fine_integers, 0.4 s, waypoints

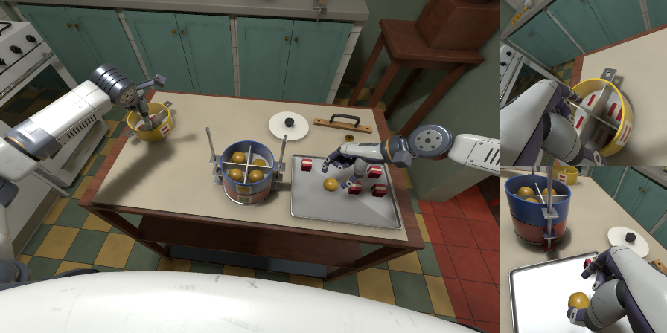R 460 -186 89, -27 27 -92, 67 74 2, 31, tips 14 15 124, 15 79 125, 6 43 74, -10 40 66, -21 39 59. L 618 417 93, 1 0 -100, -87 -49 0, 60, tips 15 4 125, 15 -98 126, 6 -43 74, -10 -40 66, -21 -39 59. Base. Head 7 56. Camera 121 9 600, 56 7 -83, 13 -99 0
45978,-18566,8851,-9930,-25895,-2226,3068,1448,1544,12437,1503,7884,12535,614,4340,7414,-958,4012,6557,-2137,3926,5935,61806,41710,9291,27102,-15880,109,5986,1486,404,12459,1490,-9814,12560,605,-4349,7419,-1012,-4048,6589,-2135,-3934,5947,0,0,0,1259,9766

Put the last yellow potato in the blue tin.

46521,-19220,7842,-9852,-25851,-2218,3064,1466,1579,12437,1506,7920,12537,611,4317,7461,-958,4014,6501,-2068,3878,5947,61791,41725,9251,27098,-15877,105,5976,1541,352,12458,1495,-9810,12563,607,-4365,7361,-1015,-4046,6599,-2102,-3938,5952,1,-3,0,1286,9758
